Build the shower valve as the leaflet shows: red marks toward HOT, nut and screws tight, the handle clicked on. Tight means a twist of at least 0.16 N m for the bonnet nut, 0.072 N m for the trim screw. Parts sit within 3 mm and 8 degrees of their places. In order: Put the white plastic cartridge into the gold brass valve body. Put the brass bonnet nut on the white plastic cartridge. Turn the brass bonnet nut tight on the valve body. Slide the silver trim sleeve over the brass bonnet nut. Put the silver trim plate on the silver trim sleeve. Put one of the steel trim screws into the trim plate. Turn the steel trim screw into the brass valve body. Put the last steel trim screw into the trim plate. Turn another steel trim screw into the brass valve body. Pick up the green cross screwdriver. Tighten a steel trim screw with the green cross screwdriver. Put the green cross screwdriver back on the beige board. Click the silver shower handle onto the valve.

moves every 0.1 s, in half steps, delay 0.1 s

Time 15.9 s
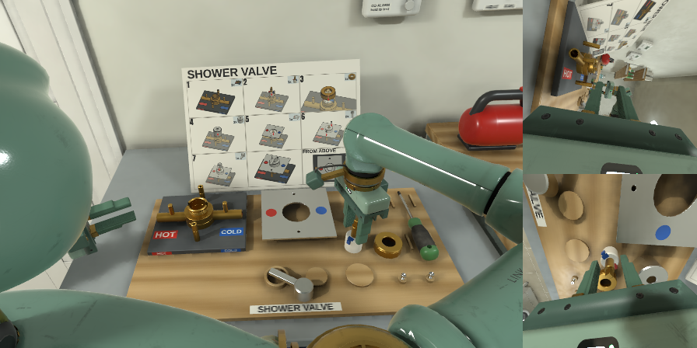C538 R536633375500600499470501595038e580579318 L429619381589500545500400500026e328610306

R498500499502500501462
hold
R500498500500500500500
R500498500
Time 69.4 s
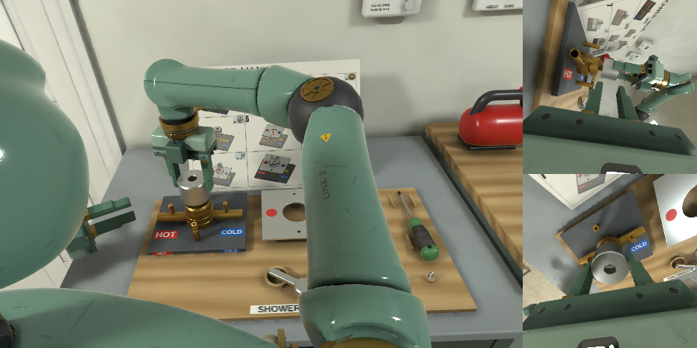C538 R457616394500600499597499475059e515555352 L429619381589500545500400500026e329610306

R501536498
R500530500
R500524497
R500518497
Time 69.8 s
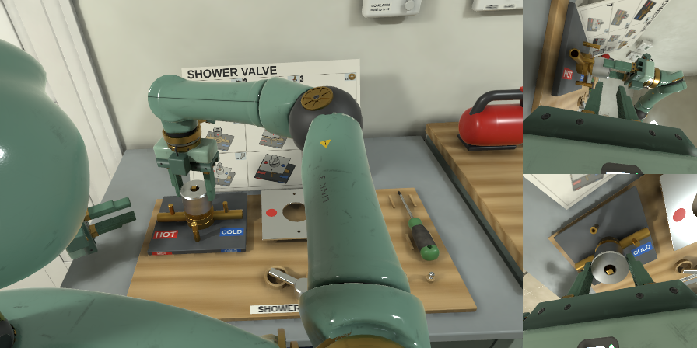C538 R457624394500600499597499475059e515559353 L429619381589500545500400500026e329610306

R501508498
R500502500
hold
hold
R501502498500500500514
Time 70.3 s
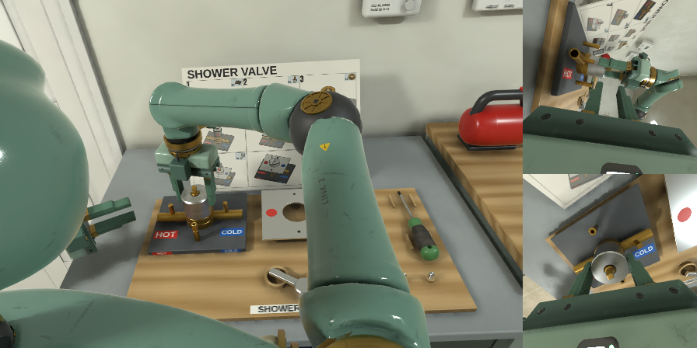C538 R457626394500600499597499475059e515560353 L429619381589500545500400500026e329610306

R501500498
hold
hold
hold
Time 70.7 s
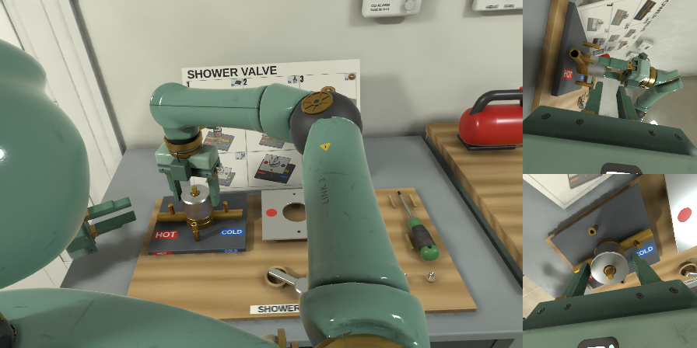C538 R457626394500600499597499475073e515560353 L429619381589500545500400500026e329610306

hold
R500472500
R503444500
R520424500500498500500
R543428500500494500489
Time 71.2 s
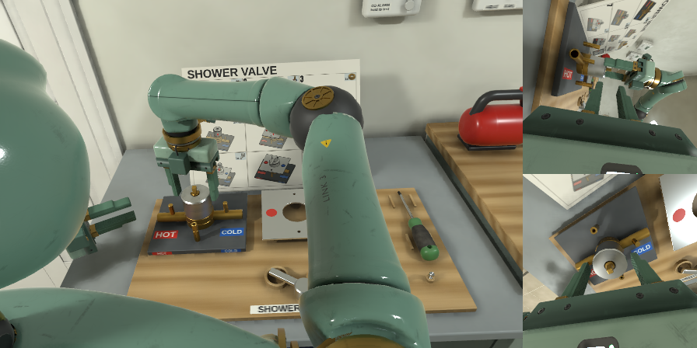C538 R457623394500600499597499475073e515557353 L429619381589500545500400500026e329610306

R574464501500490500500e562476487
R596504503500490500500e582498487
R606530503500488500500e590518488
R606536503500488500500e588524484
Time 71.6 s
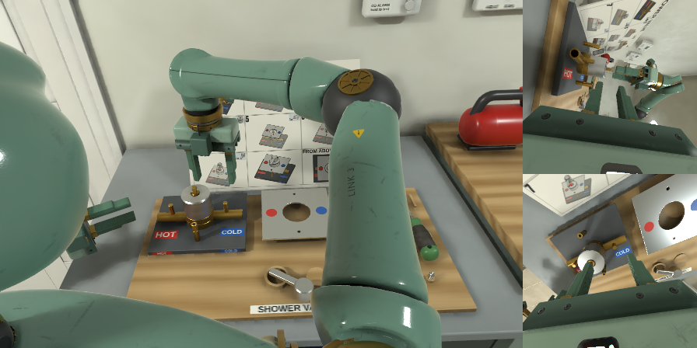C538 R471613395500600500598500481062e527553350 L429619381589500545500400500026e329610306

R606538500498488499500
R604538499498488499500
R604540501500488500500
R604538501500488500500
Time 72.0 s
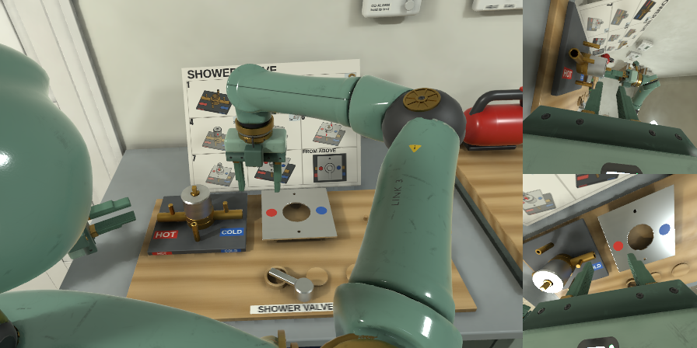C538 R490620395500600500599500489062e545558346 L429619381589500545500400500026e328610306

R604540501500490500500
R600542501500490500500
R582542502500490500500
R557538501
